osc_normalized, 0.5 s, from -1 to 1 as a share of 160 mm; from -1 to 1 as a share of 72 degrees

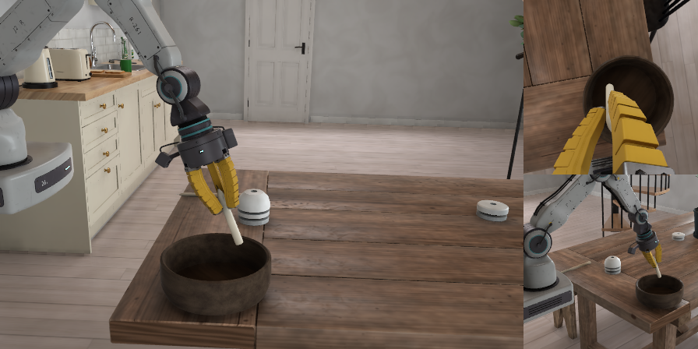R 570 -111 157, 36 -8 -93, 7 -99 11, 11. Camera 662 -982 490, -3 96 -29, 100 4 3

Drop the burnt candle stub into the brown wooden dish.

[-0.026, -0.243, -0.380, -0.081, -0.063, 0.070, 0.91]
